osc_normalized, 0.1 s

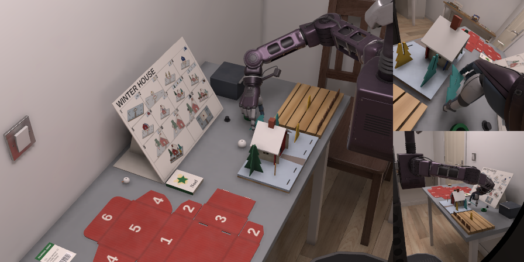R 458 -131 52, -25 4 -97, -6 100 5, 53, tips 13 -5 104, 13 85 105, 5 37 58, -8 34 51, -18 34 46. Base. Camera -119 1273 1242, 39 -67 -63, -88 -47 -5

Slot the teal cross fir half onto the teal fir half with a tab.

[-0.002, 0.005, 0.065, -0.009, -0.008, -0.026, 0.06, 0.000, 0.000, 0.000, 0.000, 0.000, 0.000, 0.000, 0.000, 0.000, 0.000, 0.000, 0.000, 0.000, 0.000, 0.000, 0.000, 0.000, 0.000]
